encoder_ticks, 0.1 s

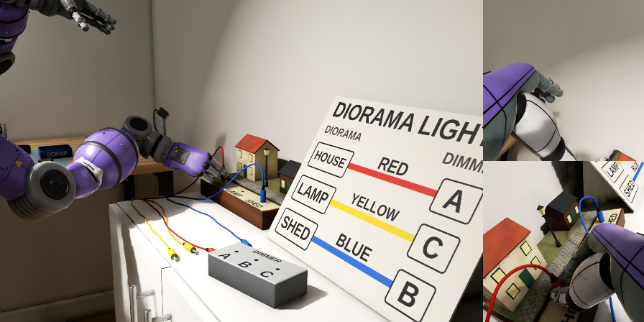R joints 73 3 -38 75 -30 -81 132, 721 -109 861, 81 14 -58, 17 -98 1, 0, tips 16 38 124, 16 58 125, 6 45 63, -10 43 56. L joints 121 50 -45 131 54 -101 119, 517 139 1211, 59 -54 -60, -74 -66 -13, 96, tips 15 12 123, 21 -106 124, 4 -106 125, -13 -107 122. Torso joints 355. Base. Camera 163 -1159 1159, 49 84 -22, 86 -51 0
2882,2087,1621,2906,1703,1129,3549,0,16,38,124,16,58,125,6,45,63,-10,43,56,3426,2617,1531,3533,2658,903,3400,96,15,12,123,21,-106,124,4,-106,125,-13,-107,122,355,0,0,2048

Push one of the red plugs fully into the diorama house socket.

2880,2086,1620,2898,1702,1134,3552,0,18,62,113,21,33,113,6,46,63,-10,42,56,3426,2616,1530,3532,2657,903,3400,96,15,12,123,21,-106,124,4,-106,125,-13,-107,122,355,0,0,2048
